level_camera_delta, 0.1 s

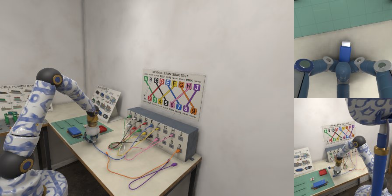R -336 561 931, -10 98 19, 99 8 10, 9, tips 0 -7 133, 6 7 133, 18 -10 105. Base. Camera 561, 1 24 97, 100 -6 0

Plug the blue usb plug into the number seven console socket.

R501502500500500500491t500506497i495494496m501499497
